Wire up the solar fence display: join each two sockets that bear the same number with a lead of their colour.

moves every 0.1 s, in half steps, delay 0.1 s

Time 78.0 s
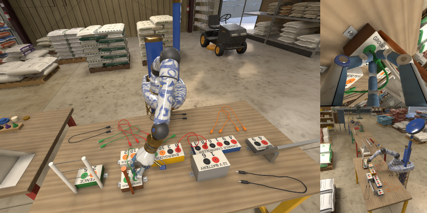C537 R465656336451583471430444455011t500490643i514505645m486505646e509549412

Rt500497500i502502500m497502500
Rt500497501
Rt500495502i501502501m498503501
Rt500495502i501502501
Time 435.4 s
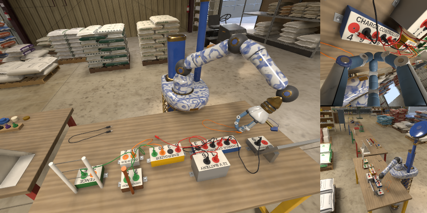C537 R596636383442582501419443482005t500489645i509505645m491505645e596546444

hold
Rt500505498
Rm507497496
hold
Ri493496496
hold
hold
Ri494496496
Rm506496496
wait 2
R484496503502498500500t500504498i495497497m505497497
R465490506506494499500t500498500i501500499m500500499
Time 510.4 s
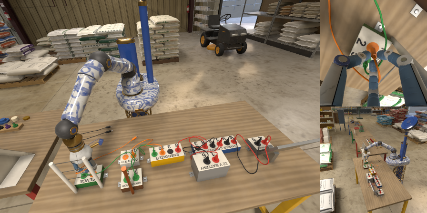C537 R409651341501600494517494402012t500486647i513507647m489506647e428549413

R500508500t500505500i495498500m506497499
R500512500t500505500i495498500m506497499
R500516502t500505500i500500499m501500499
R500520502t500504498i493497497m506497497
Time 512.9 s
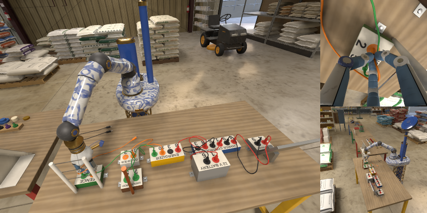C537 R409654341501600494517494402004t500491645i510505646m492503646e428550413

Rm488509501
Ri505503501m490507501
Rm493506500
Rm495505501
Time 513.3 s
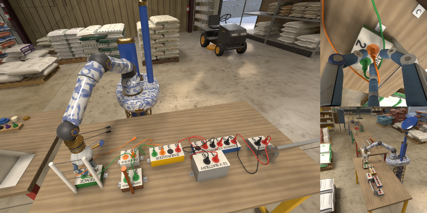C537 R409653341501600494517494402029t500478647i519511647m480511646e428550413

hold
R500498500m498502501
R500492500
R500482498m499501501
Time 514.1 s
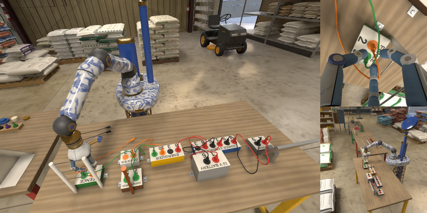C537 R409645342501600495517495402031t500478647i519511647m478513647e428547415

R509472565514516487500m502498500
R513492591519524483500m502498499
R521506610525530480500
R526514619531534479500
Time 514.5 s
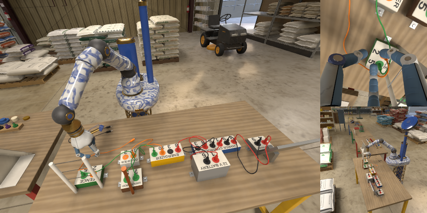C537 R411641358511599504502504400029t500478647i519511647m480512647e427538421

R534522618539540477500
R543526612547544476500
R554530604555546476500
R561532597561548477500
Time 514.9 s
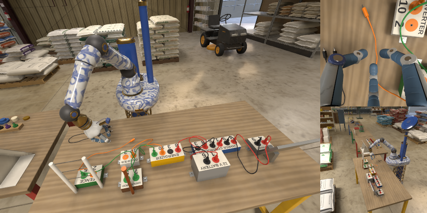C537 R420645383531591526476534409029t500478647i519511647m480511647e425534424

R570534575564546481500
R575536550562540485500
R574542520553530489500
R564544497539522493500
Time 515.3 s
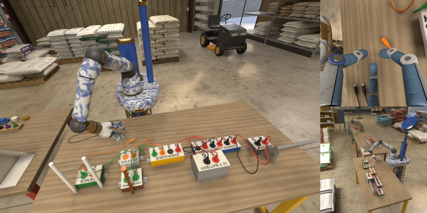C537 R436652398553570548458571444029t500478647i519511647m480511647e424544417

R545544488524512496500
R525544492512506498500
R510536496
R502524500
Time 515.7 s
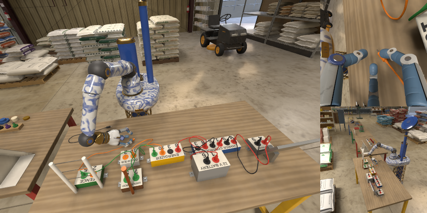C537 R444661396559560555456580460029t500478647i519511647m480511647e425559409

R500512500
hold
hold
hold
R497510507500502500500
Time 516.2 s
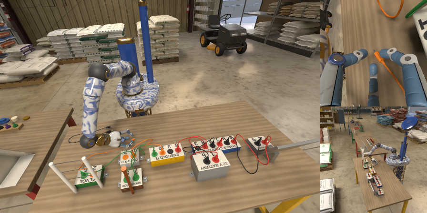C537 R445664396559560554456580459029t500478647i519511647m480511647e425561408

R496522511500504500500
R498524511
R501522506
R503520504
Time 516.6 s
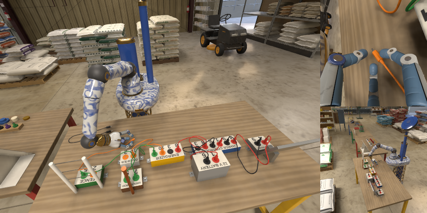C537 R444667398560560553455580460029t500478647i519511647m480511647e424563408

R503516504
R500508502498502500500
Rm500502501
R502502500500500500500i500504501m500504501
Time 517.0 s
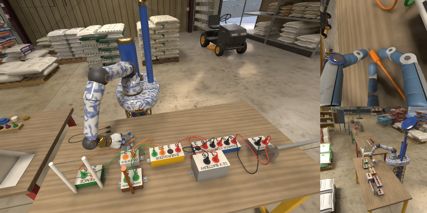C537 R444670398560560553455580460027t500478647i519508646m481508646e424565407

R502502500
Ri500505501m500505501
Rt500503500i498503501m502503501
R500504502t500509500i493499501m507499501
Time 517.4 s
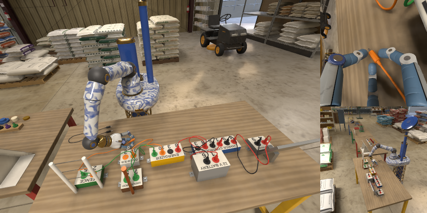C537 R444670398560560553455580460026t500478647i519508646m481508646e424565407

R500506502t500503499i498502500m502502500
R500506502t500505498i493499498m507499498
R500506500t500508497i489497496m511497496
Rt500509497i489496496m511497496
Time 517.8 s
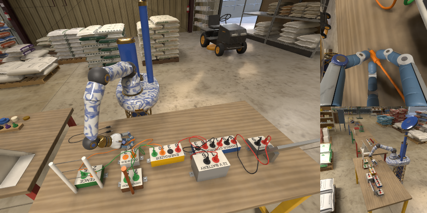C537 R444671399560560553455580460014t500485645i514505645m486505645e423565407

Rm510498496
Ri490498496
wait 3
R500492500t500502499i490499496
R500484500
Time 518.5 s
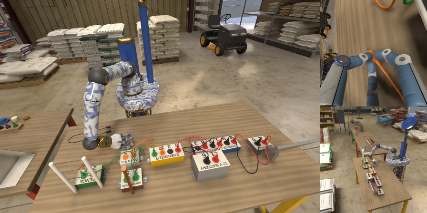C537 R444671398560560553455580460008t500490644i512503645m487503645e423566407

R500476502i490498495
R500470502
R500466500
R500466498
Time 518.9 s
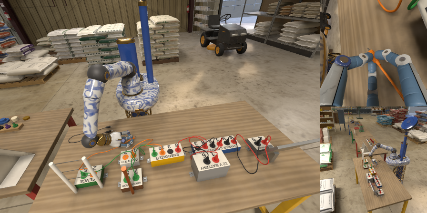C537 R444667399560560552455580460008t500490644i512504645m487504645e424562408

R500478500
Rm510499495
hold
Ri490499495
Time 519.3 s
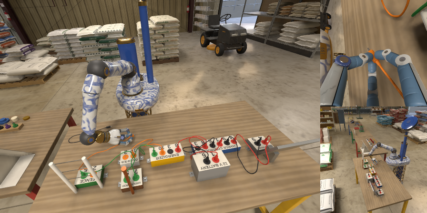C537 R444662399560560552455580460008t500490644i512504645m487504645e424558410

R500498500
R500490500498500500500
R500482498494500501500
R500472490483496507500t500501500
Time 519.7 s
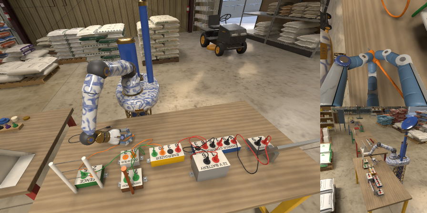C537 R444661398560561552455580460008t500491644i512504645m487504645e424557410

R503464479468494514500
R503460471449488521500e539404552
R502462463436484527500e546396567
R503466457430482532500i489498495
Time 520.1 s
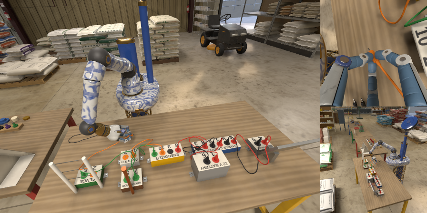C537 R444655394552576539451563440008t500491644i512504645m487504645e429543417

R502466455429480536500
R502466453430478542500m511499495
R502468453433476546500
R503468447435476548500
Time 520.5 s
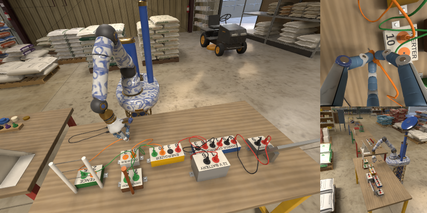C537 R444648383526597498452511413008t500491644i512504645m487504645e438524434

R503468445439478549500
R503476445447482546500
R503488449458486538500
R502510463472490527500
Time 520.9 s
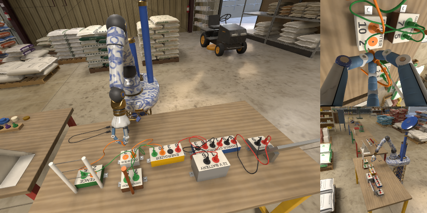C537 R444641371496591458473459413008t500491644i512504645m487504645e449518444

R500530478485496517500i489499495
R498542490493498507500
R499544496
R500534500
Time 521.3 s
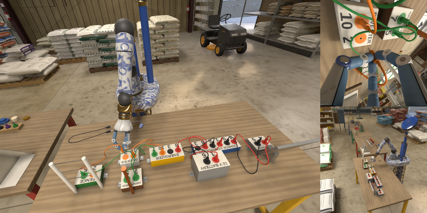C537 R444646365487583445483444419008t500491644i512504645m487504645e457523438

R500522500
R500510502
hold
hold
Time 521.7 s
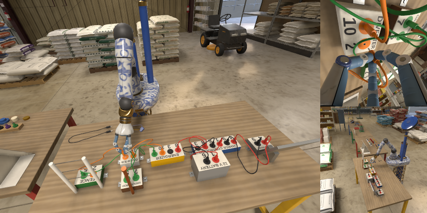C537 R444651365487583445483444419008t500491644i512504645m487504645e456526434

R501508504498502500500t500500499
R503516508
R503516508
R500512502500500502500t500500501
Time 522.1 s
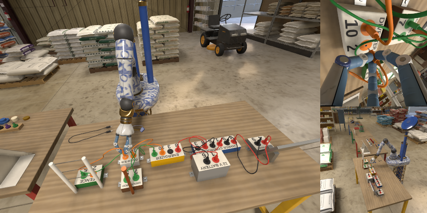C537 R444653365487582445483443420008t500491643i512504645m487504645e457527433

R500510500
R500510500
R500506500
hold
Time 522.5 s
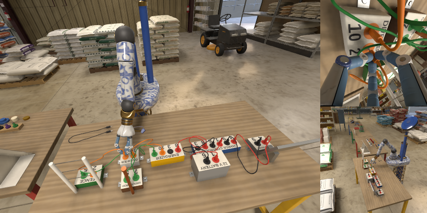C537 R444655366486582445483443420008t500490644i512505645m487504645e458528431

R500502500i489498495
hold
hold
R500504500
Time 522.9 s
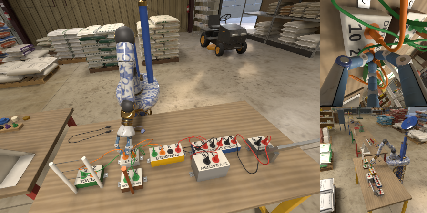C537 R444655366486582445483443420008t500491644i512505645m487504645e458528431

R500508500
hold
Rm512499495
hold
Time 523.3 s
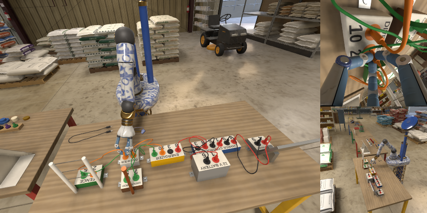C537 R444656366486582444483443420008t500490644i512505645m487505645e458529431

hold
Ri494499498m506499498
Ri499500500m500499500
R500500500t500499500i501500500m499500500
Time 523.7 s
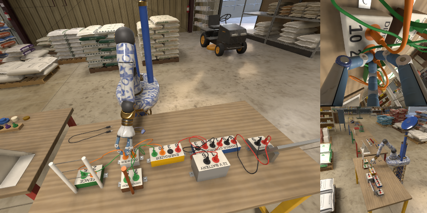C537 R444656366486582444483443420009t500491644i512505645m487505645e458529431

Rt500498500i501501500m499501500
Rt500497500i502501499m499502499
Rt500496500i502502499m498502499
Rt500496500i503502500m497502500
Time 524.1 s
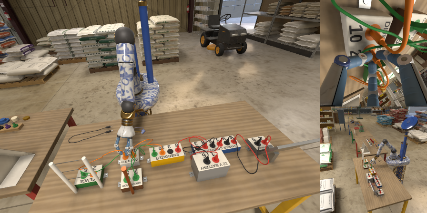C537 R444656366486582445483443420013t500488644i514506645m485506645e458529431

Ri502501500
Rt500496501i502502501m499502501
Rt500495501i502502501m500502501
Rt500495502i502502502m499502502
Ri501502501m499502501
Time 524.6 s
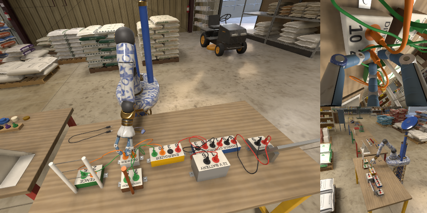C537 R444656366486582445483443420021t500482645i517508645m483508645e458529431

R498498498508500497500
R497492496521500494500
R499488494533500492500
R501486494541500489500
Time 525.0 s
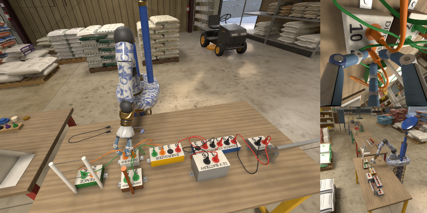C537 R444656366488586451482449416025t500479646i518510646m482510646e457528431

R499486492545502488500
R497484492545502488500
R497486492543500489500
R497488494539500489500e496532466
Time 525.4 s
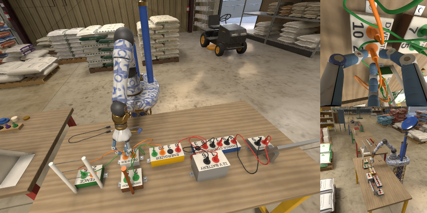C537 R444653365495598480479479405025t500479646i518510646m482510646e457530430

R497492496527500493500e500528474
hold
R500500502504500499500
hold
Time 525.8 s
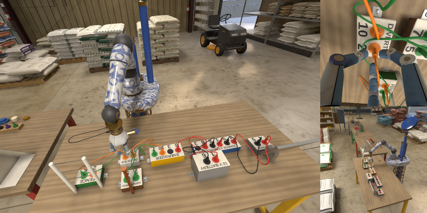C537 R444651364500600499478499402025t500479646i518510646m482510646e456535425

R500500500
hold
R500498498t500505500i496498500m504498500
R501498496
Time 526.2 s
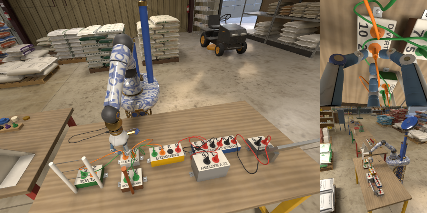C537 R444651364500600500478500402025t500479646i518510646m482510646e456535424

R501500496t500505500i496498500m504498500
Rt500505500i496498500m504498500
Rt500505500i496498500m504498500
R500502500t500505500i496498500m505498500
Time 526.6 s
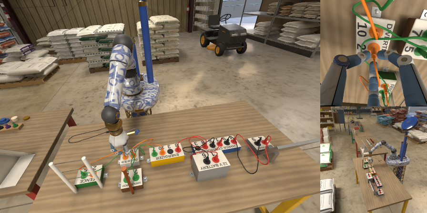C537 R444651364500600500478500402015t500486647i513508646m486508647e456535424

R500506500t500505500i496497500m505497500
R500510500t500505500i496497500m505497500
R500514500t500505500i496497500m505497500
R500518500t500503499i496498498m505497498
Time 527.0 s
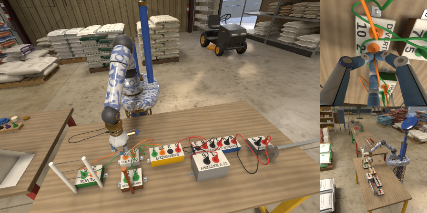C537 R444652364500600500478500402004t500492647i510505647m491505647e456536424

R502522502t500507496i491495495m509495494
R502528500
R500524500t500507497
R500520500m509495496
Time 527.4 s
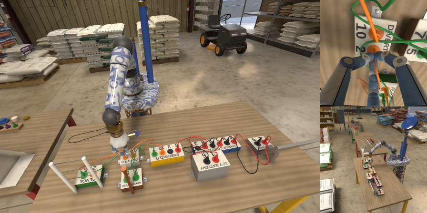C537 R444655364500600499478499402002t500492647i509504646m491504646e456537423

R500512500
R500498500
R500492500
Ri491495495m510495495
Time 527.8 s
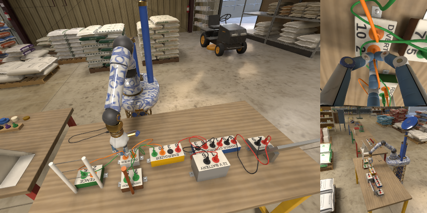C537 R444654364500600500478500402002t500492647i509504647m491504647e456537423

R500494498t500509496i489495495
Rt500509495i488494494m512494493
Rt500510495i487494493m513493493
R500500500t500511494i487493492m514493492
Rt500512493i486493491m515492491
Rt500513493i484492490m516492490
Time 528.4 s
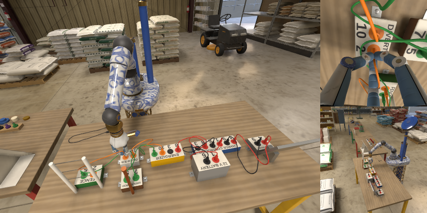C537 R444654364500600500478500402001t500493647i508504647m492504647e456537423

Rt500514492i483491489m517491489
R500498500t500512493i485492490m516492490
R500496500t500503496i493497494m507497494
Rt500491499i505504499m495504499
R500494500t500486500i510507500m490507500
Rt500485501i511508501m489508501
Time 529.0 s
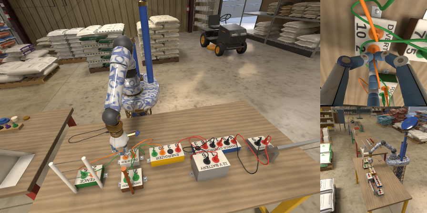C537 R444654364500600500478500402007t500488646i510505645m490505646e456537423

Rt500492501i508505501m492505501
Rt500498500i503502500m497502500
hold
hold
hold
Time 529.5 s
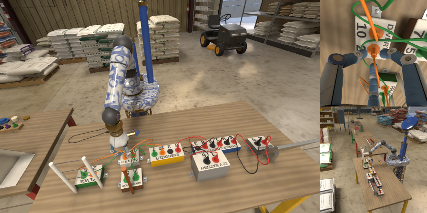C537 R444653364500600500478500402028t500478647i519511646m481511646e456536423

R500496500
R500488500
R500476500
R500462500
R496452503502502498500
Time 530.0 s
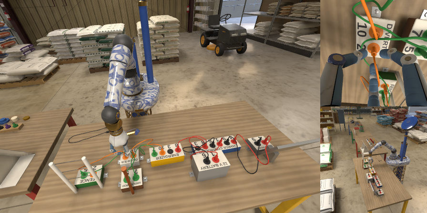C537 R444651364500600500478500402028t500478647i519511646m481511646e456535425

R486452513503508493500
R470464527508518485500
R451486549516530475500
R434504564523538466500
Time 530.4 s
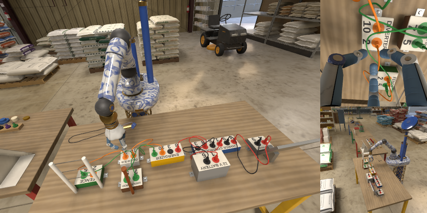C537 R442641367506600502472504404028t500478647i519511646m481511646e452530429

R423518574530544462500
R416524579534546462500
R414528581538546463500
R417530583541542465500
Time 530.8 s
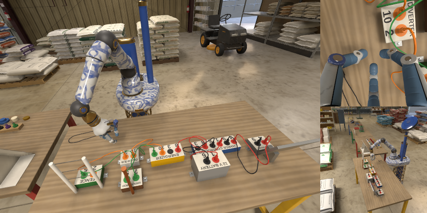C537 R426644382534593516448532421028t500478647i519511646m481511646e434532426

R417530583543538466500
R417530583542534471500
R418530581538528475500
R428532575533522480500
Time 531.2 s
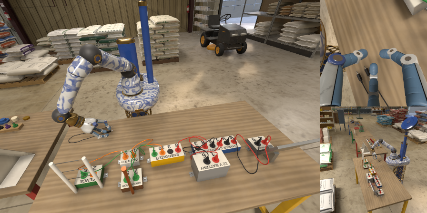C537 R409650401561574527441566452028t500478647i519511646m481511646e414545420

R442536563526514487500
R459538544517508493500e462558492
R477540522508504497500
R491538510
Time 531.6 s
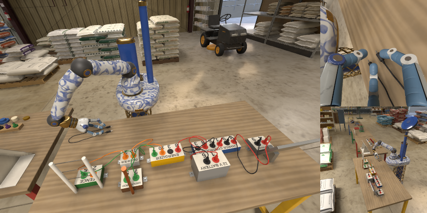C537 R396657414572561532445579474028t500478647i519511646m481511646e400559418

R498528502
R500516500
hold
hold
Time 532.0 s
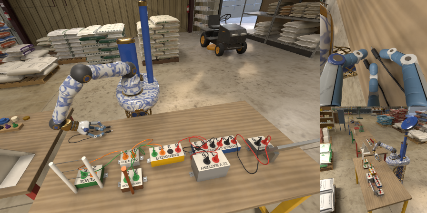C537 R395663415573560533445580475028t500478647i519511646m481511646e398564417

R500500500502500500500
hold
R500500500500500500500
R505502505500502500500
